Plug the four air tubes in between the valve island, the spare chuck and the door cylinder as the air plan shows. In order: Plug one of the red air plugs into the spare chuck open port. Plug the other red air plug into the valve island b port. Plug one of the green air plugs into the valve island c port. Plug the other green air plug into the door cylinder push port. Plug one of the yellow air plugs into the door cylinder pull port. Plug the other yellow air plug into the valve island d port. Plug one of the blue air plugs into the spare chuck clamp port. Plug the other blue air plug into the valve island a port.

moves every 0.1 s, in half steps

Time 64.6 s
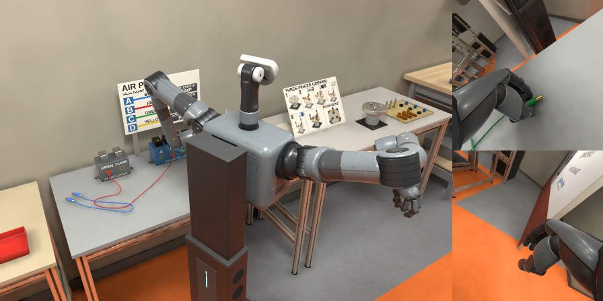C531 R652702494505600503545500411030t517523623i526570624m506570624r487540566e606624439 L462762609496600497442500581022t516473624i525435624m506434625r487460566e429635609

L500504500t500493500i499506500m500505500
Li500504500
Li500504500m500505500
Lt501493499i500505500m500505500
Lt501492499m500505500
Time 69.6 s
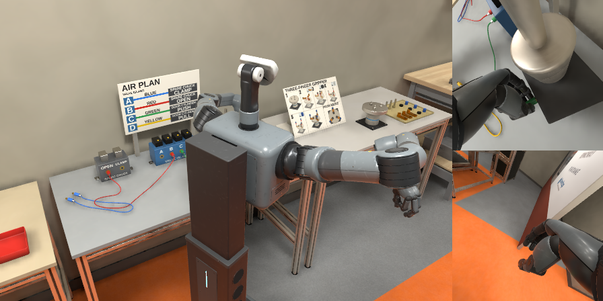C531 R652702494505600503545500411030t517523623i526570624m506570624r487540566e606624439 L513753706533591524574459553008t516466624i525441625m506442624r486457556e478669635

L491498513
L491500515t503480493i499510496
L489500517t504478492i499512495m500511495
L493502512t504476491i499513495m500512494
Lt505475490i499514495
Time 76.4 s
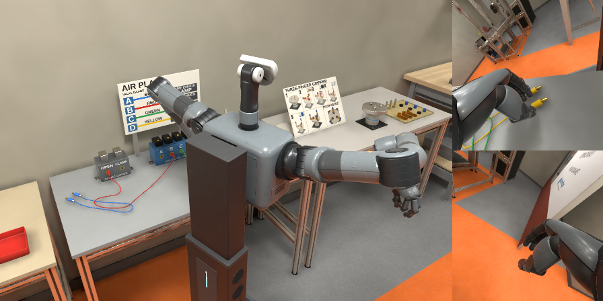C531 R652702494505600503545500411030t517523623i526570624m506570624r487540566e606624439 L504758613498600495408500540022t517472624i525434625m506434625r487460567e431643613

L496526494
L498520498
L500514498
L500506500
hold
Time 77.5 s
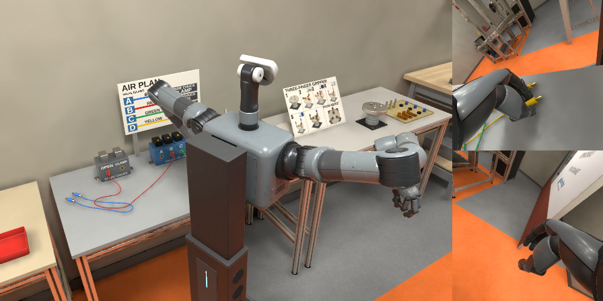C531 R652702494505600503545500411030t517523623i526570624m506570624r487540566e606624439 L503763612497600495408499540015t517470624i525439625m506439625r487460567e431647614

R500500500 L502504500t500493500i499507500m500505500
Lt500497499i500504499m500501499
Lt501487496i500505498m500504498r500500499
Lt503477491i499509495m500508495r500500497
L502502502t504470488i499513495m500511495
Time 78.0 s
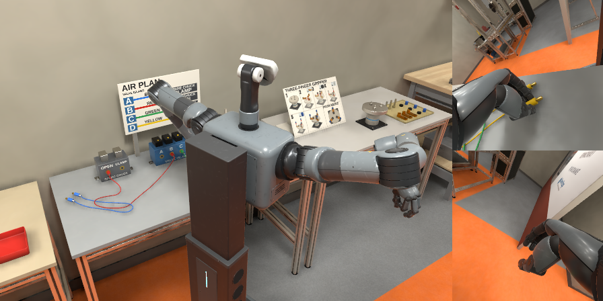C531 R651702494505600503545500411030t517523623i526570624m506570624r487540566e606624439 L503763612497600495408499540010t516468624i524442625m506441624r487460566e431647614

L502490502t504472489i499514494m500512494r500500497
L504474506500502498500r500500497
L507462515502514502500t502481493i499512496m500509496r500500497
L510458523504528506500i499511496r500500497
L511460535507540509500t503480493r500500497
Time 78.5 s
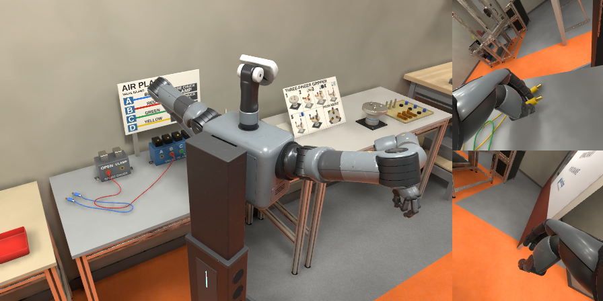C531 R651702494505600503545500411030t517523623i526570624m506570624r487540566e606624439 L505756615495600497413497549009t516467624i524442625m506441624r487460561e432643614

R502500502 L511464545509550511500t503477491i499513495m500510495
L512470551511554513500t504475490i499514494m500512494r500499497
L512474555513556513500t504474489
L512478557515556511500
L510482557515558509500r500499499
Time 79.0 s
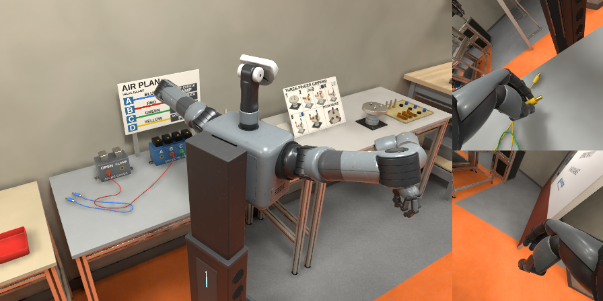C531 R652702494505600503545500411030t517523623i526570624m506570624r487540566e606624439 L507748629488598512447483583008t516466623i524442625m506441624r487459557e437648620

L510486557518558507500e532516526
L508488557518556505500
L508490559518556503500
L504494560518556501500
L502496560518556501500
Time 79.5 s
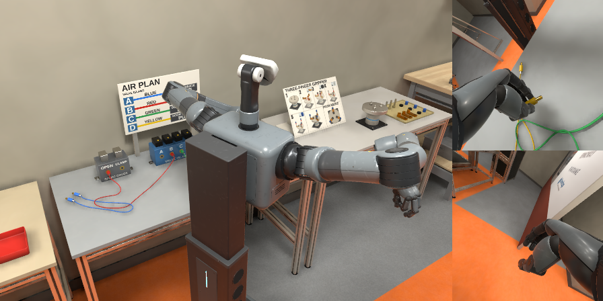C531 R652702494505600503545500411030t517523623i526570624m506570624r487540566e606624439 L509746646496595532496468595008t516466623i524442625m506441624r486458557e444652625

L502498560520556499500
L502500560520556495500
L499500562519556493500
L497502564517556493500
L493506566517556493500t503481494i499511496m500509496r500499500
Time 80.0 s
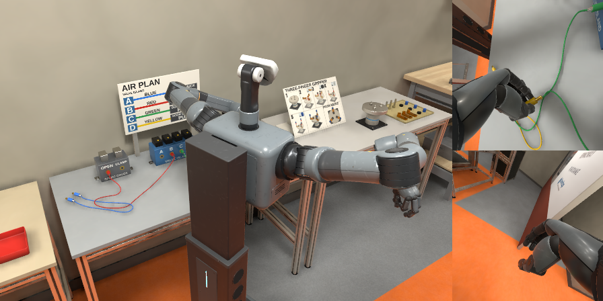C531 R652702494505600503545500411030t517523623i526570624m506570624r487540566e606624439 L510745663520589542541454579008t516466623i524442625m506441624r486458557e446652627

L491510562515554491500t503479493i499512496m500510496
L492512560513550489500t504477492i499514495m500511495
L488512551511542491500t504474490i499515494m500512494
L489512541509534493500
L490512531506522494500
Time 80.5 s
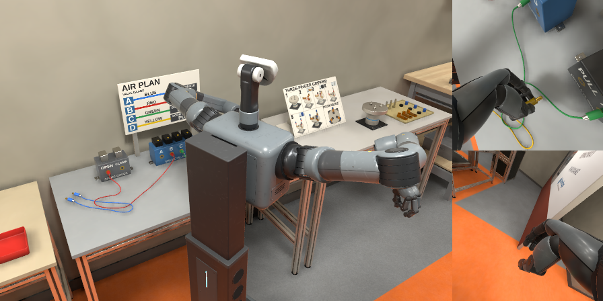C531 R652702494505600503545500411030t517523623i526570624m506570624r487540566e606624439 L508749678544582535565443551008t516467624i524442625m506441624r486457556e445653626

L490512521504512496500t503480493i499511496m500509496
L495508512t503481494
hold
hold
hold
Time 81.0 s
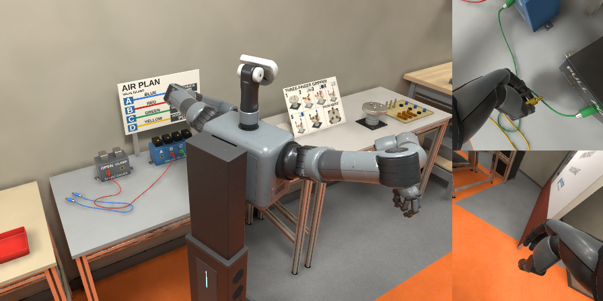C531 R652702494505600503545500411030t517523623i526570624m506570624r487540566e606624439 L507750681548581534566441547009t516467624i524442625m506441624r486457556e445654626

hold
L493500512
L486504523
L479508537498500500500
L475510544
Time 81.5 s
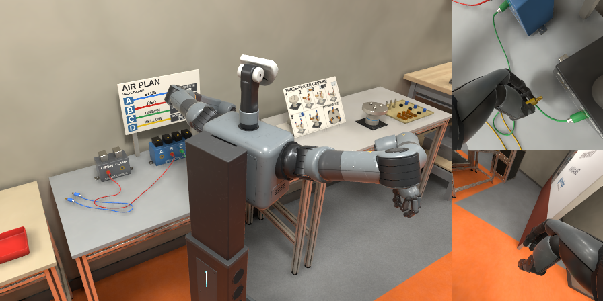C531 R652702494505600503545500411030t517523623i526570624m506570624r487540566e606624439 L504751686548581533566442547009t516467624i524442625m506441624r486457556e446656626

L472510548498498498500
L473510546
L477508534t504479493
L484504525t504481493
L489500519
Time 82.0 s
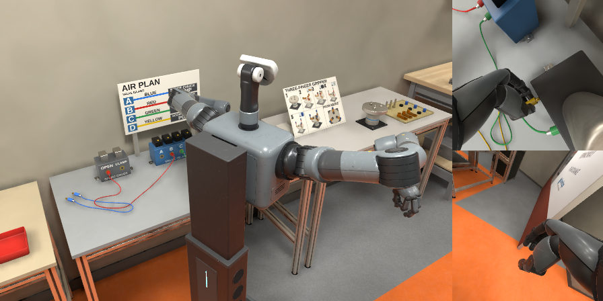C531 R652702494505600503545500411030t517523623i526570624m506570624r487540566e606624439 L498754696548581533565442548009t517467624i524442625m506441624r486457556e448660628

L491500515
L493500514
L493500514
L491498515t504479493
L489498515t504477492i499513495m500510495
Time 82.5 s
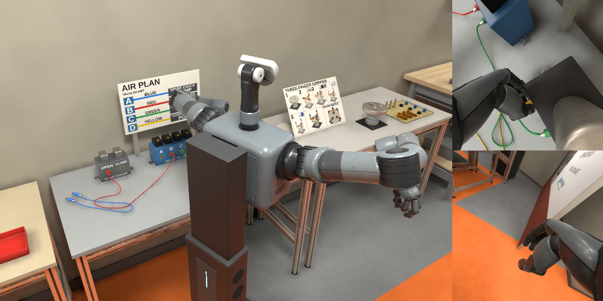C531 R652702494505600503545500411030t517523623i526570624m506570624r487540566e606624439 L496753699548581533565442548009t516467624i524442625m506441624r486457556e450661628

L493500512t504474490i499514494m500511494
Li499515494m500512494
Lt505474490
Lt506474490
hold
L493498512
L493496516
L491496519
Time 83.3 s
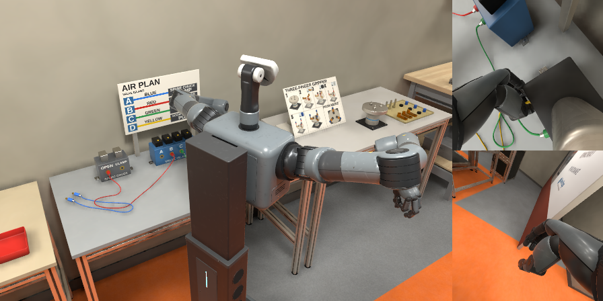C531 R652702493505600503545501411030t517523623i526570624m506570624r487540566e606624439 L496753699548581532566442548008t516467624i524442625m506441624r486457556e450662629

L488498523
R498498504 L488496523
L491494517
L491496515
L491498515
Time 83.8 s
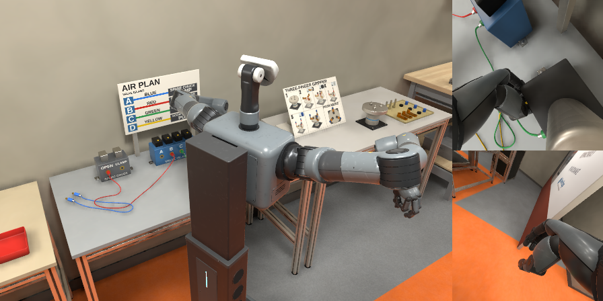C531 R652702493505600503545501411030t517523623i526570624m506570624r487540566e606624439 L496753700548581532566442548008t516466624i524442625m506441624r486457556e451662629

L495500508
L500500500
L502500496
L502502494
R500500498 L504500494t505477491i499514494m500510495
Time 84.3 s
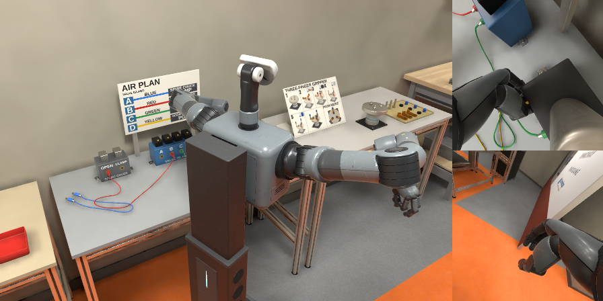C531 R652702494505600503545500411030t517523623i526570624m506570624r487540566e606624439 L496753700548581534565441548008t517467624i524442625m506442624r486457556e450661628

Lt504481494i499511496m500508497
Lt504479492i499513495m500509496
Lt504476491i499514494m500510496
R500500498 Lt503481494i499511496m500508497
L502500498t501493498i500504499m500502499
Lt500501500i500499500m500499500
L502498500t500501500i500499500m500498500
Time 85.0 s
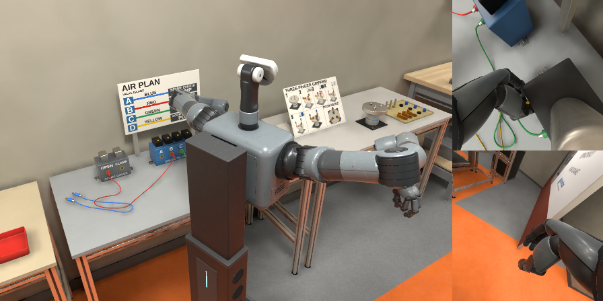C531 R652702494505600503545500411030t517523623i526570624m506570624r487540566e606624439 L496753699548581533565442548011t518468624i525441625m506441624r486457556e450661628

R500500500 L500498502t500502500i500498500m500498500
Lt500502500i500498500m500497500
L498498498t500505500i501493500m500494500r500501502
L499488488t499503500i501493499m500493500r500501505
R500500502 L498478476500498500500i500496499m500497500r500501505
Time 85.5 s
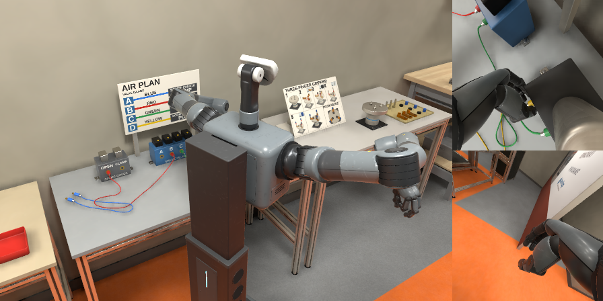C531 R652702494505600503545500411030t517523623i526570624m506570624r487540566e606624439 L496752698548581533565441548022t517472624i525434625m506434624r487458560e449660628

L503468458498492502500r500501505
L510466441496482504500i500501500r500501505
L517466427491468507500r500501504e485456489
L524472420489456509500r500501503e492464493
L528478416485448511500e498482498
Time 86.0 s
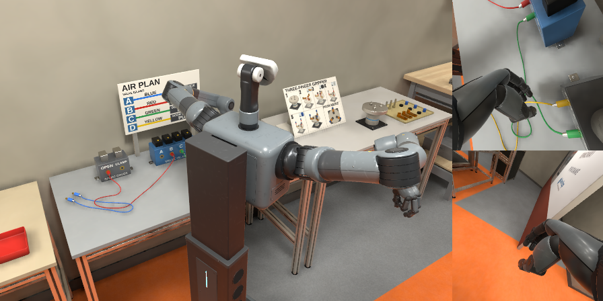C531 R652702494505600503545500411030t517523623i526570624m506570624r487540566e606624439 L499744681533585541552447567022t517473624i525434624m506435624r487460566e444650625

L528484416483444511500
L528488420481444509500
L528490422481444509500
L528492424481442507500
L528496426482442505500
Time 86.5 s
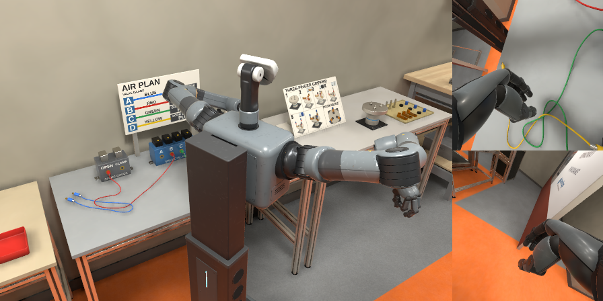C531 R652702494505600503545500411030t517523623i526570624m506570624r487540566e606624439 L506741660504592538513461591022t517473624i525434624m506435624r487460566e444650625

L525498428480444503500
L525500432480444501500
L523502434480442499500
L521504433480442497500
L521506435482444495500
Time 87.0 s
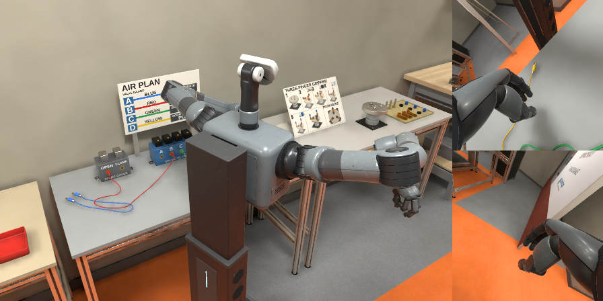C531 R652702494505600503545500411030t517523623i526570624m506570624r487540566e606624439 L512741641488597520463477590022t517473624i525434624m506435624r487460566e443650624

L519510437482444493500
L517512439483442491500
L514516441485442489500
L510520443487444487500
L508522446487448487500
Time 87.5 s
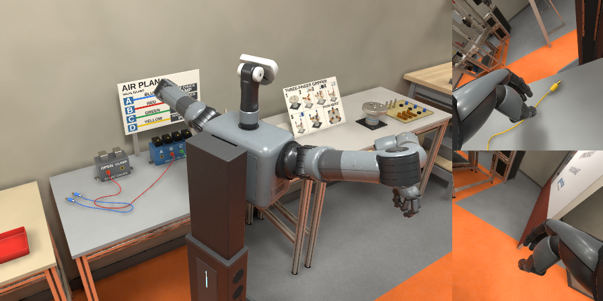C531 R652702494505600503545500411030t517523623i526570624m506570624r487540566e606624439 L516745624491600501421492561022t517473624i525434624m506435624r487460566e437647619

L505524456491454489500
L500526468495464492500
R500500500 L500526478496476494500
L497522486498486496500
L499514492
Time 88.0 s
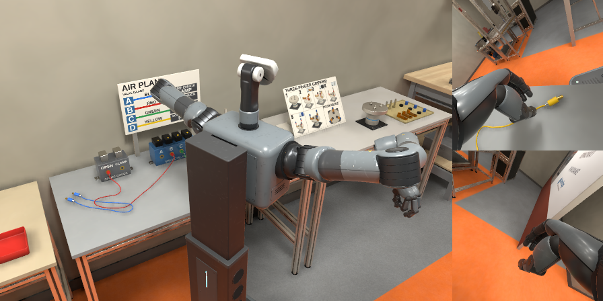C531 R652702494505600503545500411030t517523623i526570624m506570624r487540566e606624439 L517751616497600495408499540022t517473624i525434624m506435624r487460566e433646616

hold
hold
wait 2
L495504492
L489508481
L484518473500498500500
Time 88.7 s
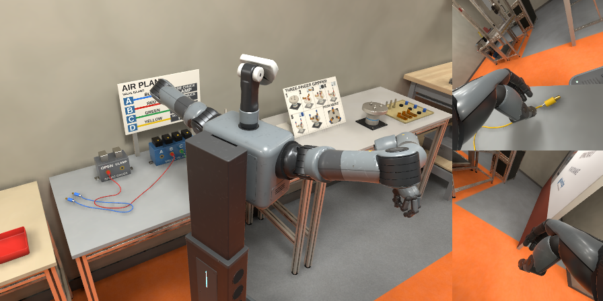C531 R652702494505600503545500411030t517523623i526570624m506570624r487540566e606624439 L516752614497600496408499540022t517473624i525434624m506435624r487460566e433646616

L482524469
L484530473500498500500
L489532481
L493532489
L496528494
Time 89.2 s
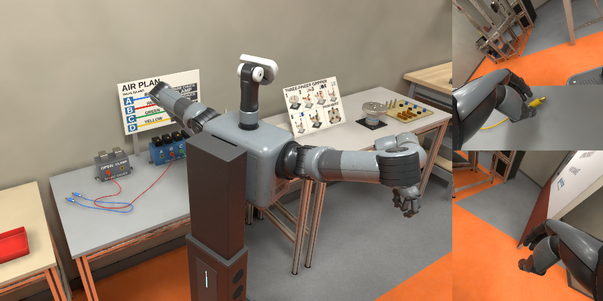C531 R652702494505600503545500411030t517523623i526570624m506570624r487540566e606624439 L512760608498600496408500539022t517473624i525434624m506435624r487460566e432650616

L498520498
L500512498
L500506498
hold
Lt500499499
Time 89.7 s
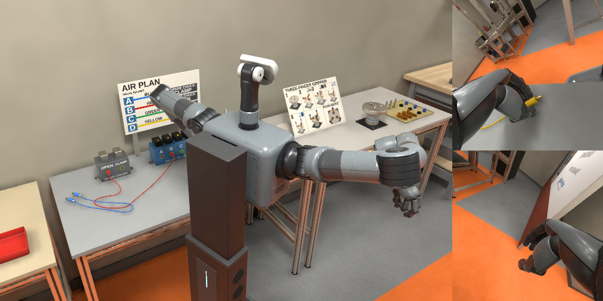C531 R652702494505600503545500411030t517523623i526570624m506570624r487540566e606623439 L512763607497600496408499539022t516473624i525434624m506435624r487460566e432652616

hold
Lt501495499i500502500m500502500
Lt500495500i500504500m500505500
L500502500i500504500
Lt500496500i500505500m500505500
Lt500496500i500505500m500505500
